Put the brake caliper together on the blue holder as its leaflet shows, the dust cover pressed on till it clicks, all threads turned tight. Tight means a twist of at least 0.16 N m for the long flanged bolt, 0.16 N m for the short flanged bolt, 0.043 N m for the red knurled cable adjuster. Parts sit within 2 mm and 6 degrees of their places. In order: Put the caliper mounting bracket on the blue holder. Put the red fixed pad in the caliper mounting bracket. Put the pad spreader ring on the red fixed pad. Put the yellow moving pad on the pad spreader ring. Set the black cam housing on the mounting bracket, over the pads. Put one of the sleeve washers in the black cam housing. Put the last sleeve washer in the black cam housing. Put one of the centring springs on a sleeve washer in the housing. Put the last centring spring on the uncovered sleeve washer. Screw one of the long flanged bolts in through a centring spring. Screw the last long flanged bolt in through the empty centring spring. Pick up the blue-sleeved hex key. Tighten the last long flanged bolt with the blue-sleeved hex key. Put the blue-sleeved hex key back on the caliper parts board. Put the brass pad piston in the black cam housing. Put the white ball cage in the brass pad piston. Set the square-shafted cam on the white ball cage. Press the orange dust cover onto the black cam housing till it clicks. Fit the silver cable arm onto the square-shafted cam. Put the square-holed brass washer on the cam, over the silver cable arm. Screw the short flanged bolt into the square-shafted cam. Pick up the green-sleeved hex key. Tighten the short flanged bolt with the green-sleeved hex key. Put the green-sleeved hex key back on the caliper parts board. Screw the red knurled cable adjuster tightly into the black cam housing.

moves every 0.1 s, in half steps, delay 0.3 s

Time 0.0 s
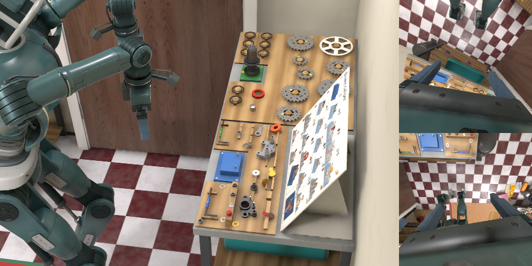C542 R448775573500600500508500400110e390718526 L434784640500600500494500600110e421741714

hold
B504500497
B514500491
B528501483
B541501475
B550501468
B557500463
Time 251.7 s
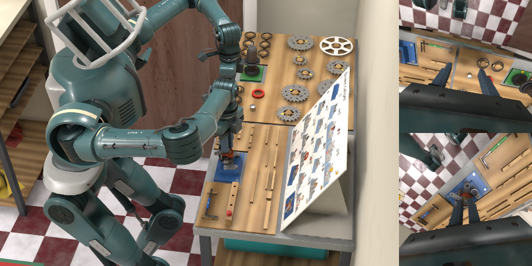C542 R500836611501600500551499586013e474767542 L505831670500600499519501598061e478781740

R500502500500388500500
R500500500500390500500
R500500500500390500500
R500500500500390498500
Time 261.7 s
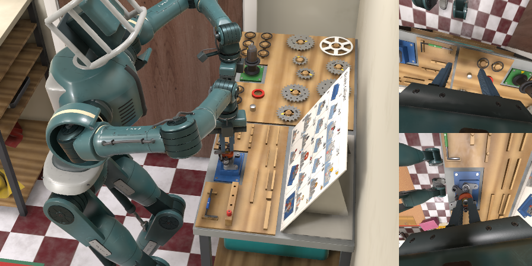C542 R500837611501600500600499505013e473763543 L505831670500600499519501598061e478781740

R500500500500392500500
R502500500498388500500
R502500500498390500500
R500500500500390500500
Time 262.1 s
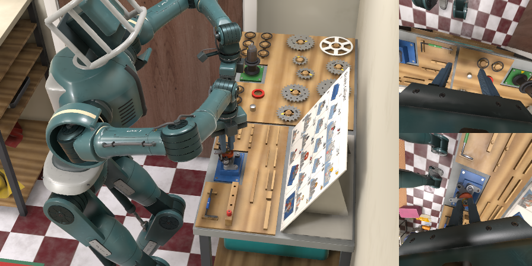C542 R500837611501600500588499548013e474765543 L505831670500600499519501598061e478781740

R500500500500388500500
R500500500500388500500
R500500502500390500500e502508498
R500500500500390500500
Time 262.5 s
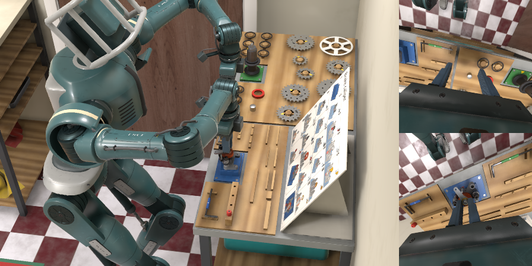C542 R500837611501600499522500598013e474769542 L505831670500600499519501598061e478781740

R498502500500388500500
R500502500500390500500
R502500500500390500500
R500500500500390500500
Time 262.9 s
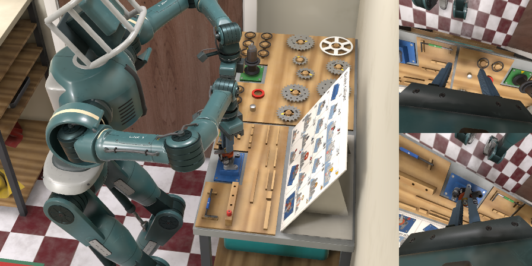C542 R500837611501600499441501581013e475772541 L505831670500600499519501598061e478781740

R500500500500390500500
R500500500500388500500e500504498
R500500500500390500500
R500500500500390500500
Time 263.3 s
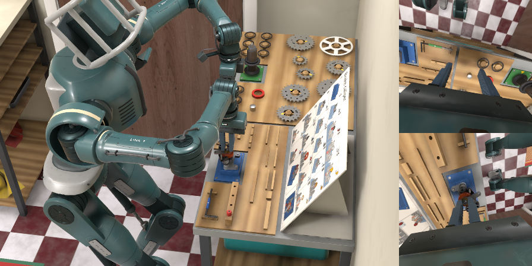C542 R500837611501600500400501510013e475775541 L505831670500600499519501598061e478781740

R500500500498388500500
R502500500498396500500
R502500500500436500500
hold
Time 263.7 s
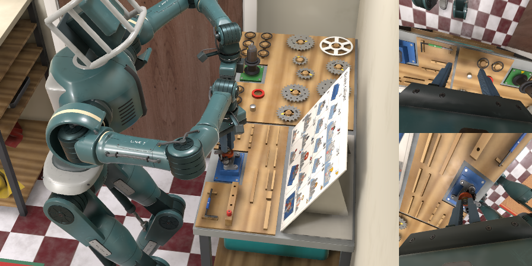C542 R500837611501600500427501432013e475777540 L505831670500600499519501598061e478781740

hold
R498500500500500500500
R498500500500500500487
R500500500
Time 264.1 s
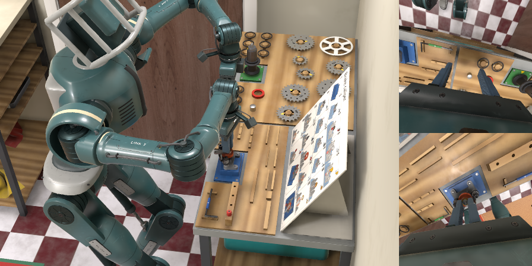C542 R501837611501600500458500409013e476778540 L505831670500600499519501598061e478781740

hold
hold
R500500500500508500500
R500502500500546500500
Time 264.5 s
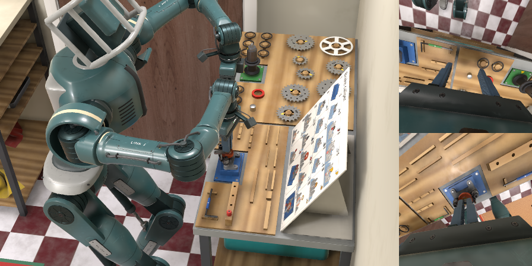C542 R501837611501600500458500409007e476778540 L505831670500600499519501598061e478781740

R500502500500588500500e501490504
R500502500500608500500
R500502500500612500500
R500502500500610500500
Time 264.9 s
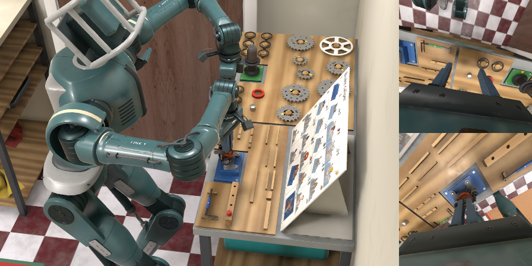C542 R501837611501600500438501422006e476778540 L505831670500600499519501598061e478781740

R500502500500610500500e498486502
R500502500500612500500
R498502500500612500500
R498502500500610500500
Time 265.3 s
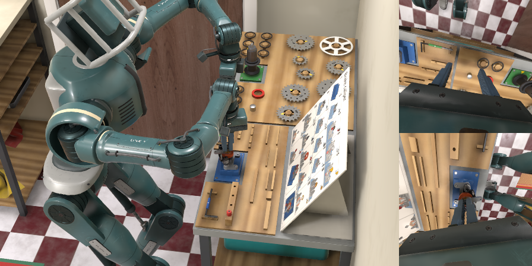C542 R501837611501600499400501495006e476776541 L505831670500600499519501598061e478781740

R498502500500610500500
R498502500500610500500e499486504
R500502500500610500500
R500502500500610500500
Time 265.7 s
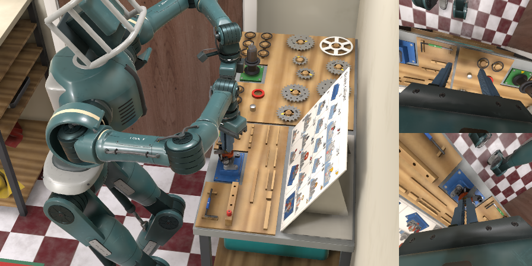C542 R501837611501600499430501571006e475773541 L505831670500600499519501598061e478781740

R500502500500610500500
R498502500500610500500
R498502500500612500500e497480505
R498502500500612500500
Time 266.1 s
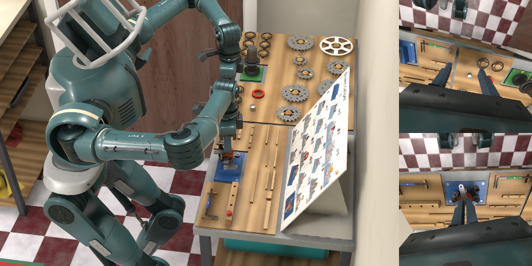C542 R500837611501600499507501600006e475770541 L505831670500600499519501598061e478781740

R500502500500612500500
R500502500500610500500
R500502500500602500510
R500502500500564500507
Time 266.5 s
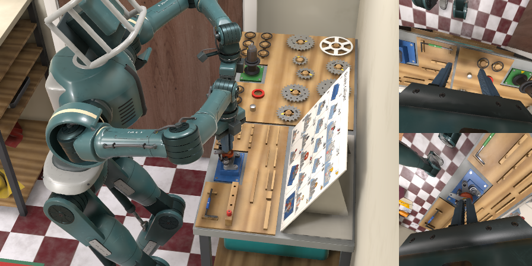C542 R500837611501600499579500561006e474767542 L505831670500600499519501598061e478781740

hold
R500498502502504500500
R500498502502492500500
R500498500500452500500
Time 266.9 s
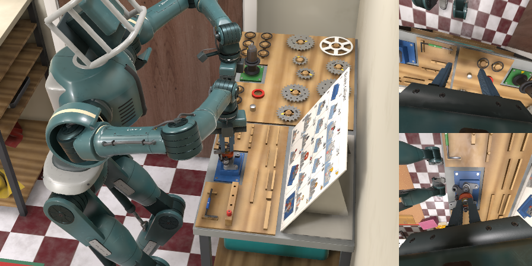C542 R500837611501600499600499505013e474764543 L505831670500600499519501598061e478781740

R502498500498412500500
R502500500500394500500
R500500500500390500500
R500500498500390500500e502510498
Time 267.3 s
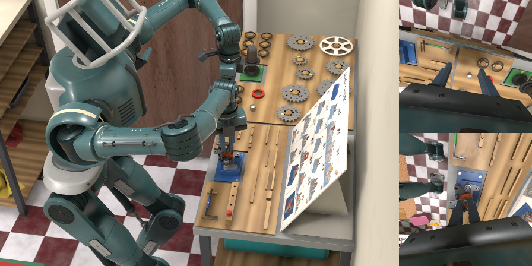C542 R500837611501600500596499529013e474765543 L505831670500600499519501598061e478781740

R500500500500388500500
R500500500500388500500
R500500500500388500500
R500502500500390500500
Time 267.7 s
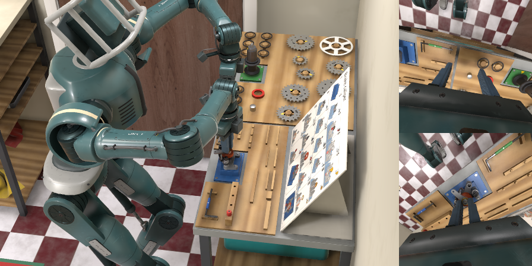C542 R500837611501600500542500591013e474768542 L505831670500600499519501598061e478781740

R500500500500390500500
R500500500500390500500
R500500500500390500500
R500502500500388500500e500504498
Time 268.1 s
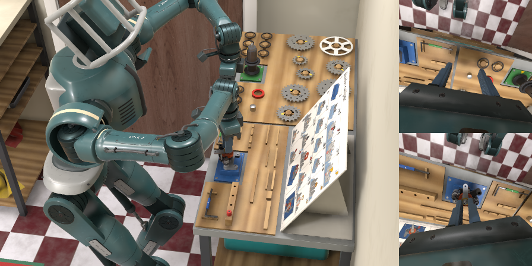C542 R500837611500600500460500592013e475772541 L505831670500600499519501598061e478781740

R500500500500388500500
R500500500500390500500
R500500500500390500500
R502500500500388500500
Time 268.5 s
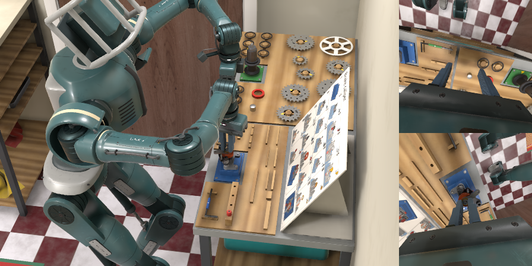C542 R500837611501600500405501530013e475774541 L505831670500600499519501598061e478781740

R500500500500388500500
R500500500500390500500
R500500500500398500500
R500500500500436500500
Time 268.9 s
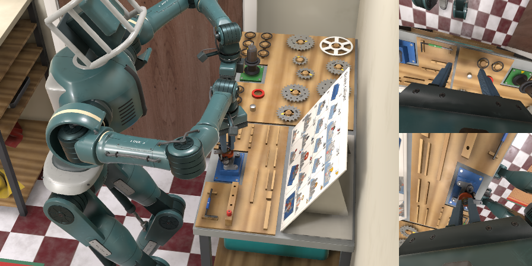C542 R501837611501600500414501449013e475776540 L505831670500600499519501598061e478781740

hold
hold
hold
R500500500500500500487
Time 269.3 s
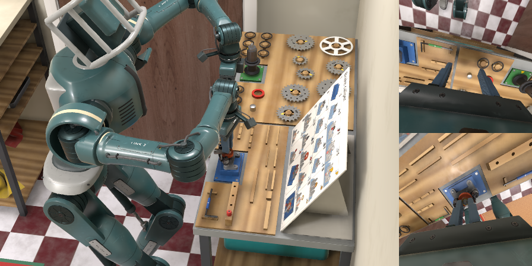C542 R501837611501600500458500409013e476778540 L505831670500600499519501598061e478781740

hold
hold
hold
R500500500500526500500
R500502500500570500500e501490506
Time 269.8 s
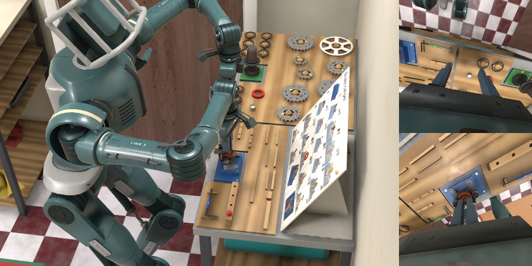C542 R501837611501600500458500409008e476779540 L505831670500600499519501598061e478781740

R500502500500600500500
R500502500500610500500
R500502500500610500500
R500502500500610500500e498486500
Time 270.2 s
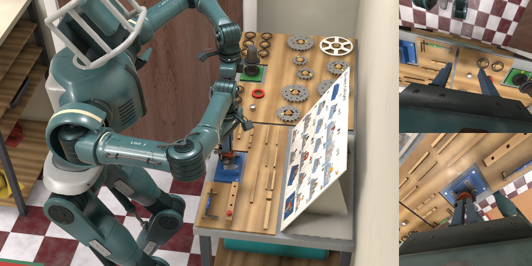C542 R501837611501600500437500422006e476777540 L505831670500600499519501598061e478781740

R500502500500612500500
R500502500500612500500
R500502500500610500500
R500502500500610500500
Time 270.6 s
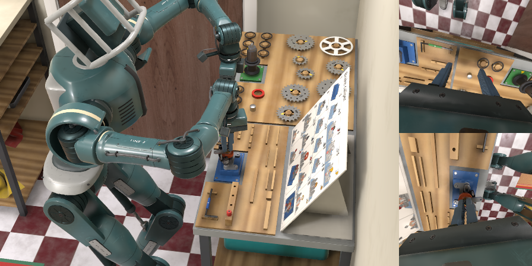C542 R500837611501600500400501494006e475775540 L505831670500600499519501598061e478781740

R500502500500610500500
R500502500500610500500e499486504
R500502500500612500500
R500502500500610500500
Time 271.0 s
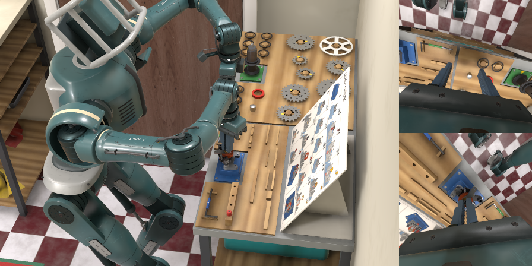C542 R500837611500600500430500571006e475773541 L505831670500600499519501598061e478781740

R500502500500610500500
R500502500498610500500
R500502500498610500500e497478509
R500502500500612500500
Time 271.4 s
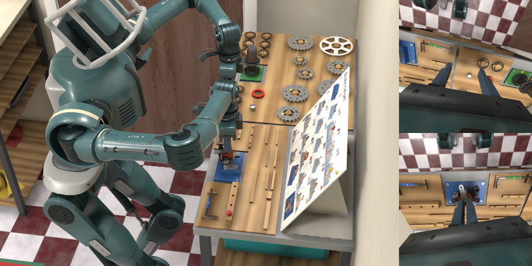C542 R500837611500600500507500600006e475771541 L505831670500600499519501598061e478781740

R500502500500612500500
R500502500500610500500
R500502500500586500510
R500502500500540500507
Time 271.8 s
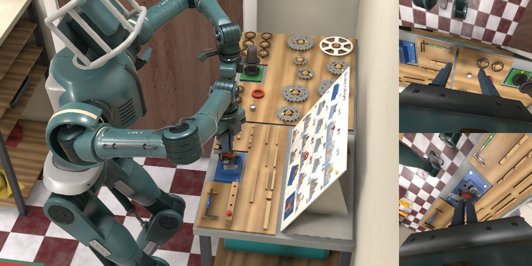C542 R500837611501600500579500561006e474767542 L505831670500600499519501598061e478781740

R500502500500510500500
hold
R500498500500474500500
R500498500500428500500
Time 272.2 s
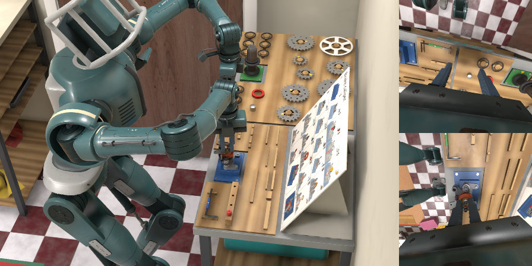C542 R500837611500600500600500505013e474764543 L505831670500600499519501598061e478781740

R500498500500400500500
R500500500500392500500
R500500500500390500500
R502500500500388500500
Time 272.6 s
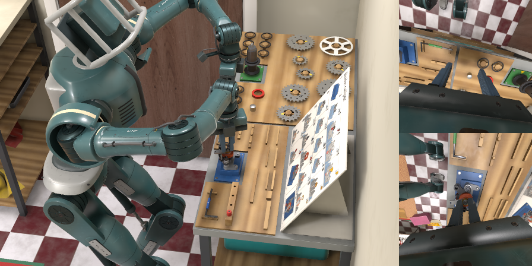C542 R500837611501600500595500530013e474766543 L505831670500600499519501598061e478781740

R502500500500388500500e502508500
R500502500500390500500
R498500502500390500500
R500500500500388500500
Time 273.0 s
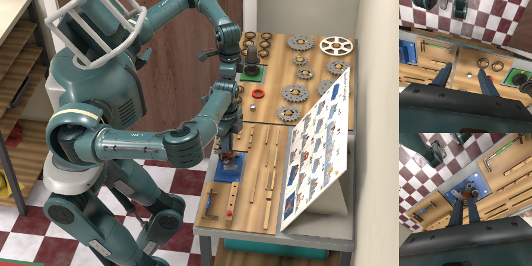C542 R500837611501600500542500591013e475770541 L505831670500600499519501598061e478781740

R500500500500388500500
R500500500500390500500
R500500500500390500500
R500500500500390500500
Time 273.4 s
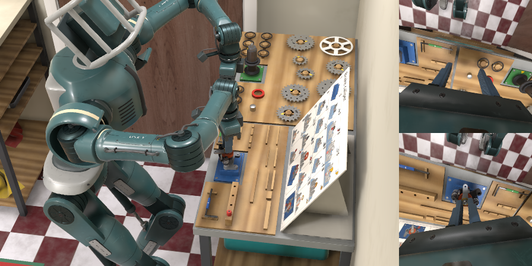C542 R500837611501600500459501591013e475772541 L505831670500600499519501598061e478781740

R502500500500388500500e499504496
R502500500500390500500
R500500500500390500500
R500502500500388500500
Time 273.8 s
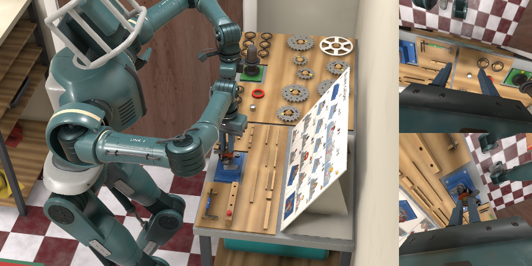C542 R500837611501600500405501530013e475775541 L505831670500600499519501598061e478781740

R500500500500388500500
R500500500500390500500
R500500500500416500500
R500500500500458500500
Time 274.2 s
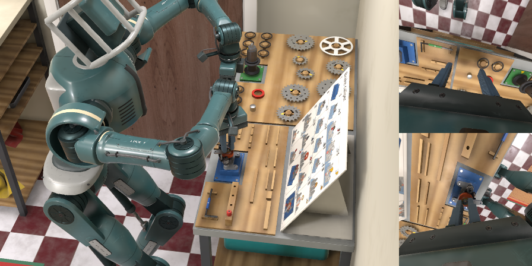C542 R501837611501600500414501449013e476777540 L505831670500600499519501598061e478781740

hold
hold
R500500500498502500487
hold
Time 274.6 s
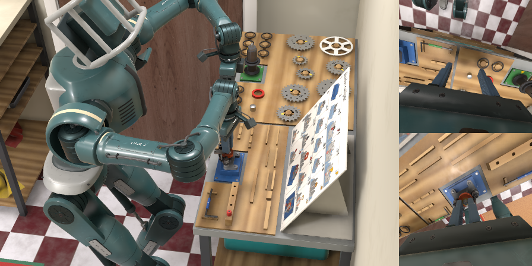C542 R501837611501600500458501409013e476779540 L505831670500600499519501598061e478781740

R500500500500500500500
hold
R500500500500508500500
R500502500500548500500
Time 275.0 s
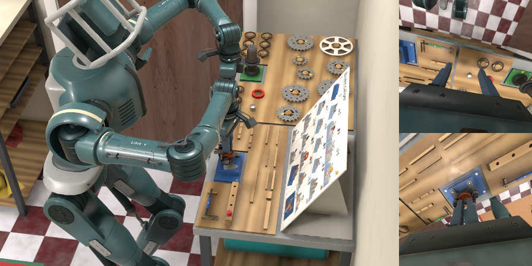C542 R501837611501600499458500409008e476778540 L505831670500600499519501598061e478781740

R500502500500584500500e498486498
R500500500500562500500
R500500500500514500500
R500500500500454500500
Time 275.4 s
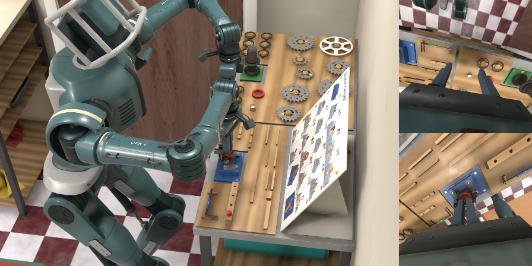C542 R501837611501600499445500417006e476778540 L505831670500600499519501598061e478781740

R500500500500416500500
R500500500500438500500
R500502500
R500508500
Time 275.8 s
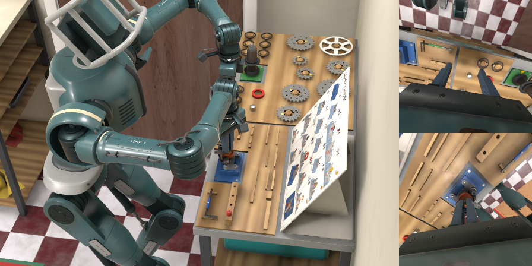C542 R501837611501600499435500424006e476777540 L505831670500600499519501598061e478781740

R500516500500508500500
R500516500500546500500
R500516500500590502500
R500516500500608502500
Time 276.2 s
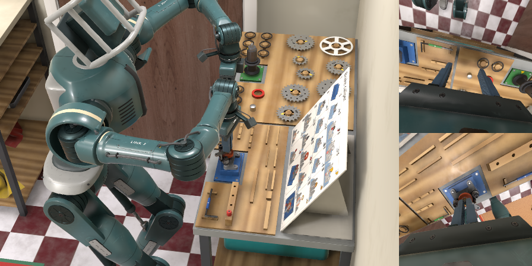C542 R501837611501600500459500409006e476778540 L505831670500600499519501598061e478781740

R500516500500612500500
R500516500500612500500e500496502
R500516500500614500500e498490498
R500516500500614500500
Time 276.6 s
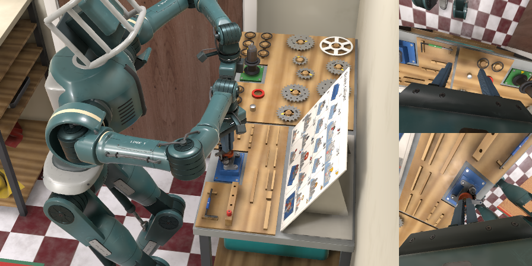C542 R501837611501600499417500444006e476777540 L505831670500600499519501598061e478781740

R500516500500612500500
R500516500500612500500
R500516500500614500500
R500516500500614500500
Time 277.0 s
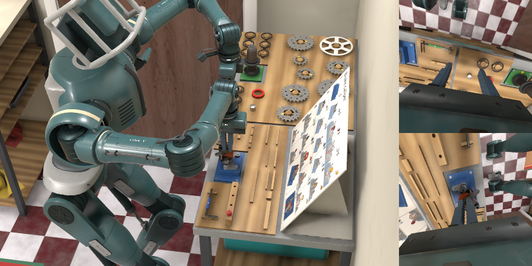C542 R501837611501600499403501525006e475775541 L505831670500600499519501598061e478781740

R500516500500612500500
R500516498500612500500e501494504
R500516498500614500500e498488500
R500516498500614500500e498488502
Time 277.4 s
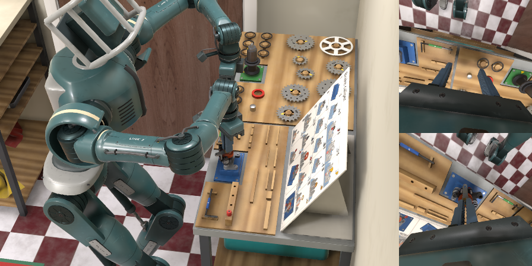C542 R501837611501600499455501589006e475773541 L505831670500600499519501598061e478781740

R498516500500612502500
R498516500500612502500
R498516500500614502500
R498516500500614502500
